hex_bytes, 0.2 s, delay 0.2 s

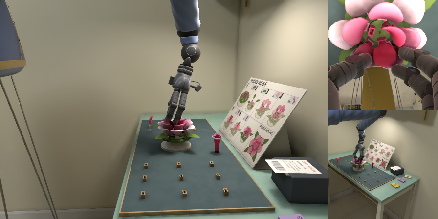R 23 236 864, -31 94 -16, 14 -13 -98, 36, tips 0 -30 177, 15 33 178, -15 25 176. Base. Camera 1174, 0 23 97, 100 2 0

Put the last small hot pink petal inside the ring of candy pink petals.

7827377549007C0ACBBFD800800800800800800800815807800800800
